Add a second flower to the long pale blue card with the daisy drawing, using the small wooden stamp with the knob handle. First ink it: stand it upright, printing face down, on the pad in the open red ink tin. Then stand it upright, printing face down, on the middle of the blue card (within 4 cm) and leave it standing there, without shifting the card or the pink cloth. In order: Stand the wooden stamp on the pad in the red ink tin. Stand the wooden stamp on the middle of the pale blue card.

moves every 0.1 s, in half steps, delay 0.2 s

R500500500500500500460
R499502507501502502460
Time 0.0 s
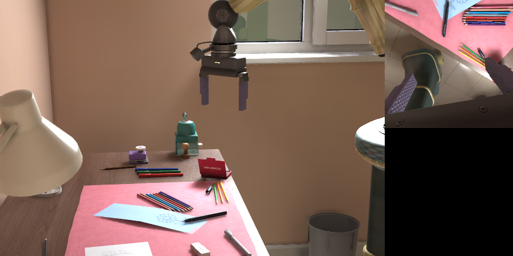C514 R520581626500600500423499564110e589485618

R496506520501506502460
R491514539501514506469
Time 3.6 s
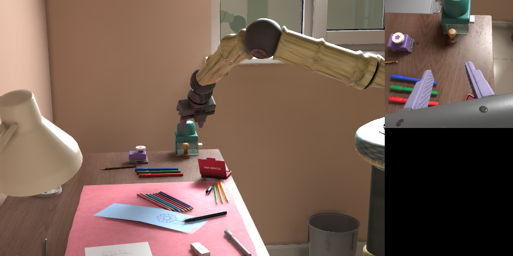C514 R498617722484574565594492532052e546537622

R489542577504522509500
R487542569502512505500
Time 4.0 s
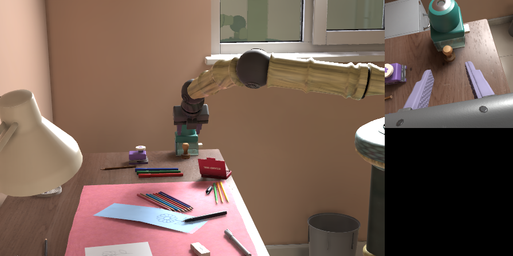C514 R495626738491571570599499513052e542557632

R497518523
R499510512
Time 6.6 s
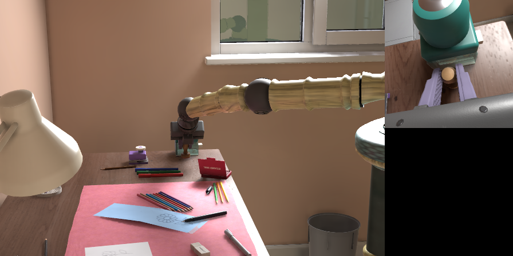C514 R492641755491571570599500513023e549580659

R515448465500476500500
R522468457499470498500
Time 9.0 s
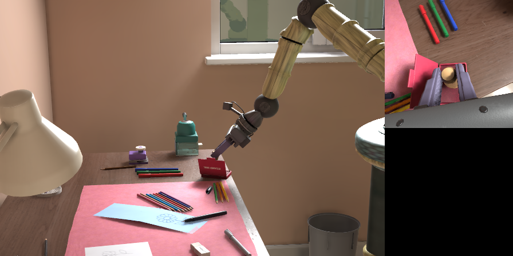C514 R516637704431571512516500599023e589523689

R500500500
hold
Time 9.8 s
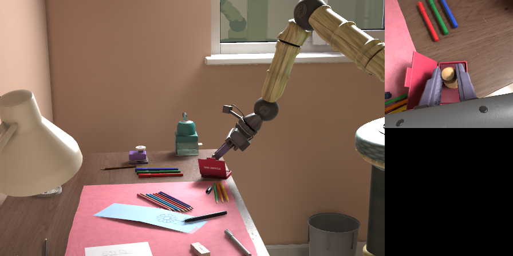C514 R516639704431571512516500599023e587525688

R500506500e488504492
R498508496e485504491
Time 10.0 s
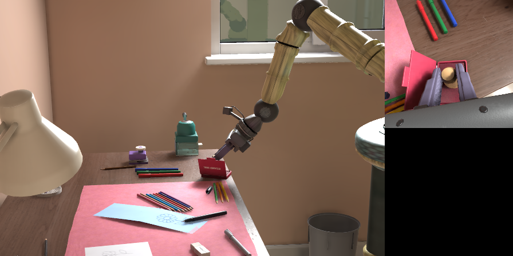C514 R516640704431571512517500599023e585525688

R499500498e503500503
Re508502507
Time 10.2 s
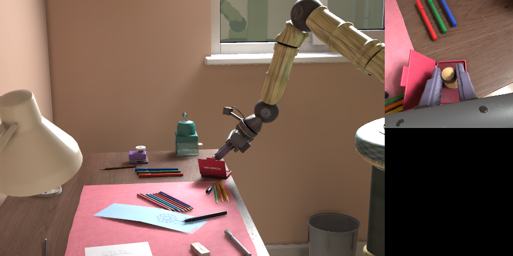C514 R516640704431571512517500599023e584525687

R499500498
hold
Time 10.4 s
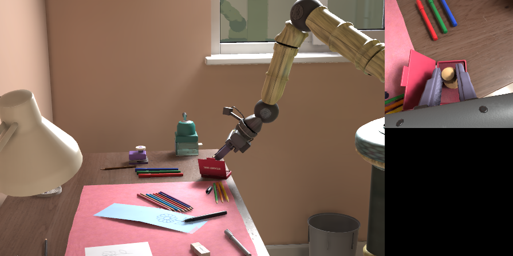C514 R516640704431571512517500599023e584525687

hold
hold
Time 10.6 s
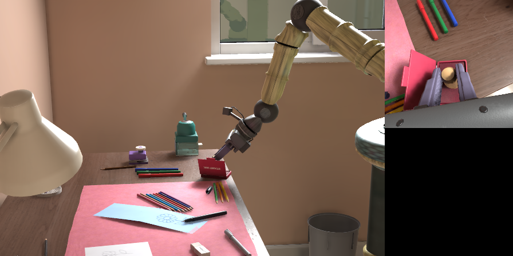C514 R516640704431571512516500599023e584525687

R501500502500500500517
hold
hold
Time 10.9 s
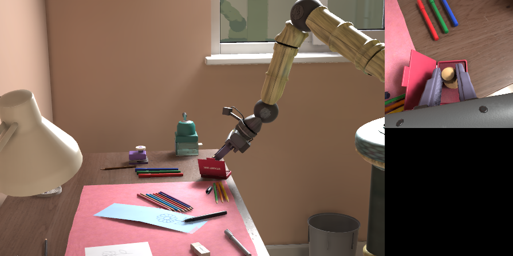C514 R516640704431571512516500599023e584525687

hold
hold
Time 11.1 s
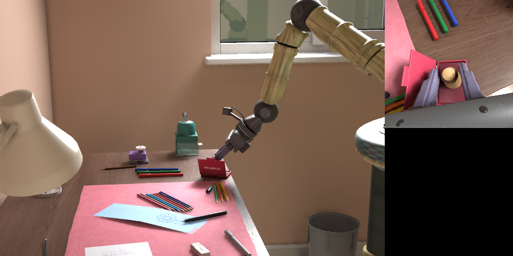C514 R516641704431571512516500599040e584525687

hold
hold
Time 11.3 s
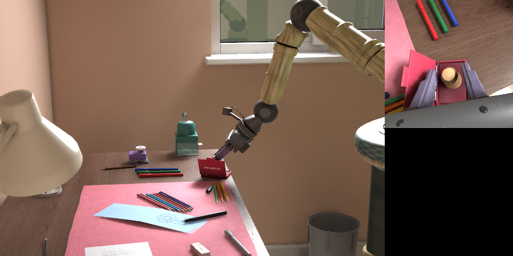C514 R516641704431571512516500599040e584525687

R499500498
R500500500
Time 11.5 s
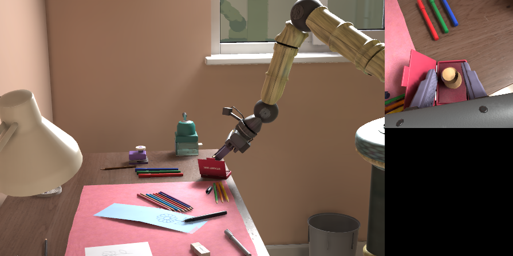C514 R516640704431571512516500599040e584525687

hold
R501498502
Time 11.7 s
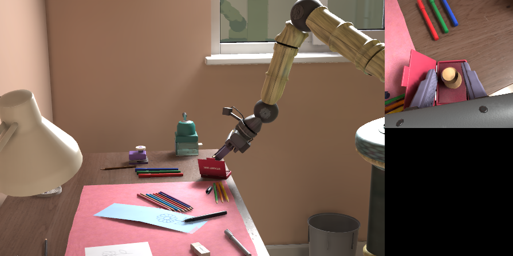C514 R516641703431571512516500599040e584525687

hold
hold
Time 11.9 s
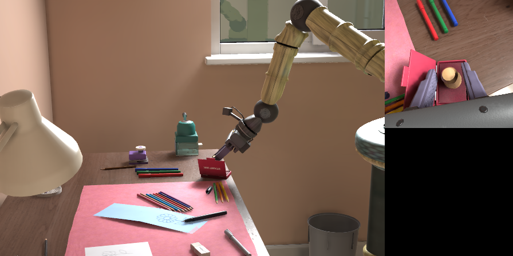C514 R516641704431571512517500599040e584525687

R500500500500500500460
Re496500495
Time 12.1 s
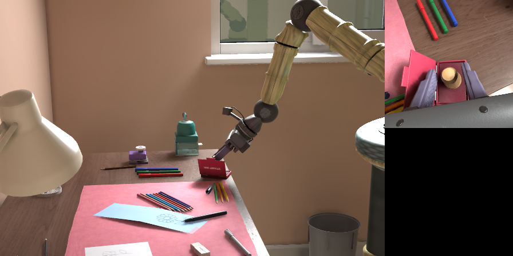C514 R516640704431571512517500599040e584525687

R499500498
hold
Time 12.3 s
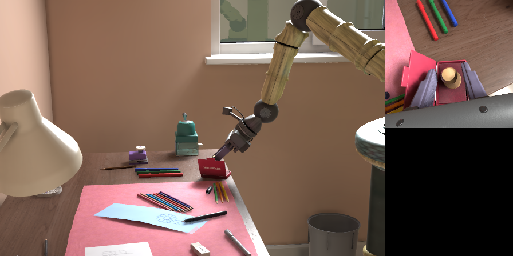C514 R516640704431571512517500599040e584525687

hold
R503498501
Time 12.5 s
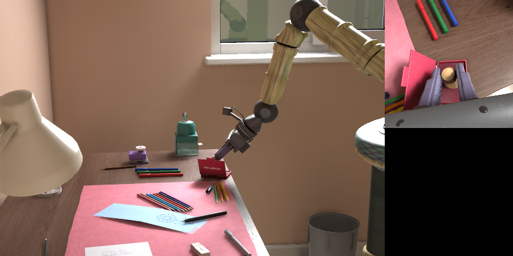C514 R516640703431571512516500599023e583525686

hold
hold
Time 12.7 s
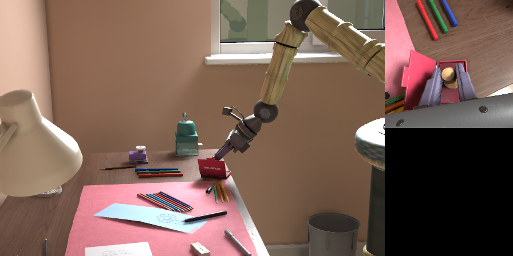C514 R516640704431571512517500599023e583525686

hold
hold
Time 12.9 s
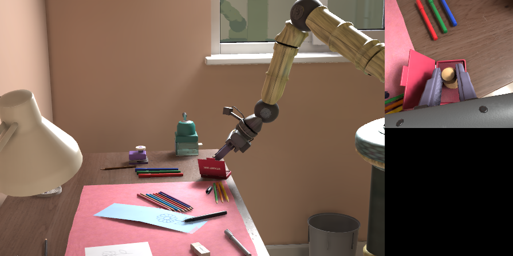C514 R516640704431571512517500599023e584525686

hold
R498500496
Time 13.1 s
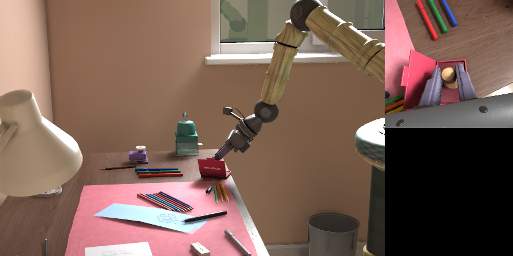C514 R516640704431571512517500599023e584525686

hold
R499500498
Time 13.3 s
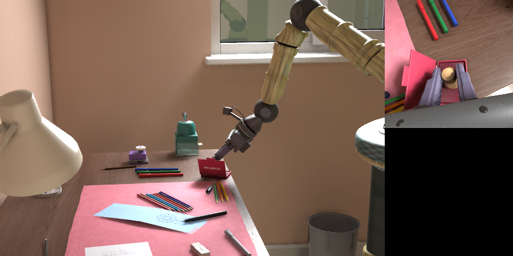C514 R516640704431571512517500599023e584525686

hold
hold
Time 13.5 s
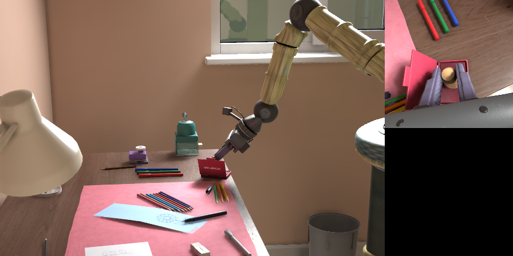C514 R516640703431571512516500599023e583525686

R501486502e495488489
R502470504e494472476
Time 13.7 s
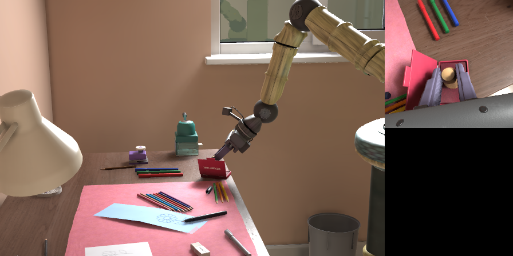C514 R516640703431571512517500599023e583525686

R500444500e499452463
R498424496500500500500e507438453
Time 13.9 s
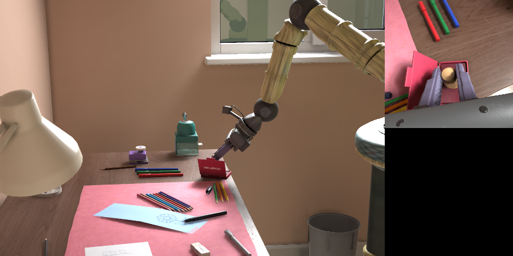C514 R516638703431571511516500599023e583524685

R491416480e508434444
R478424457500498500500e505440443
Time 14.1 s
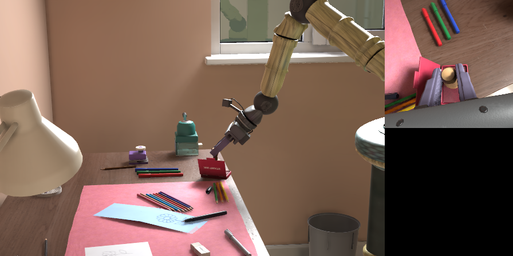C514 R515631703431571512516500599023e582519681

R463446433500496500500
R454472418
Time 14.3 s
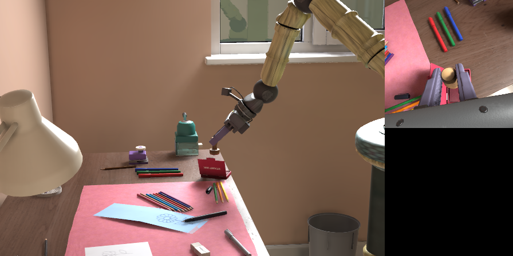C514 R514622700431571511516500599023e583512675

R450488408500496500500
R451496406500496500500
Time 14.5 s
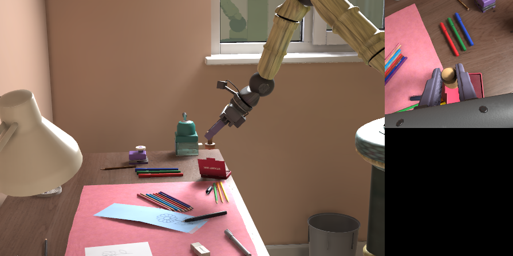C514 R510617692430571510515500599023e583507669

R452498408500496500500
R452500408500496500500
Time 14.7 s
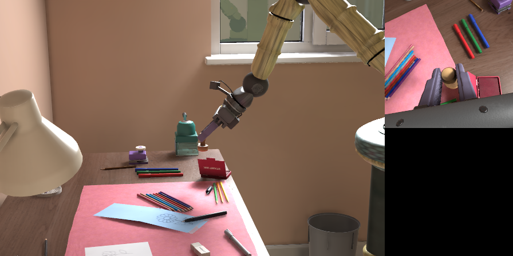C514 R504617682430571509513500599023e579505661

R452500408500494500500
R453498411
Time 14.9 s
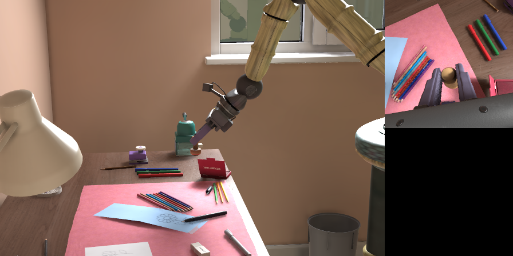C514 R499616671430571508512500599023e574505654

R451498410501496502500
R448500405500494500500
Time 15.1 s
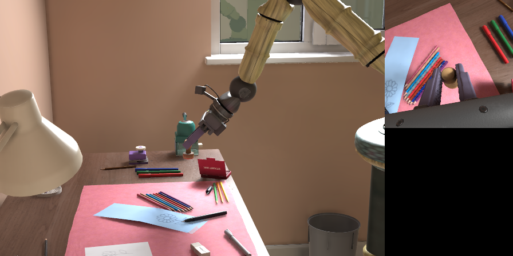C514 R494617662430571507510500600023e570505647

R448500405500494500500
R452498408
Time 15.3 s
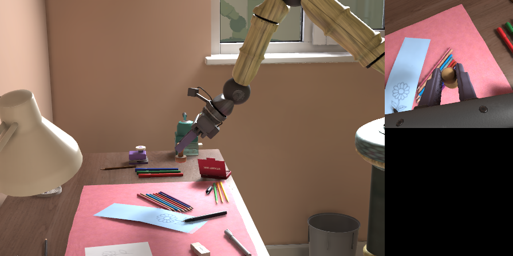C514 R488617652430571506508500600023e567506639

R451500406500496500500
R452502408500496500500
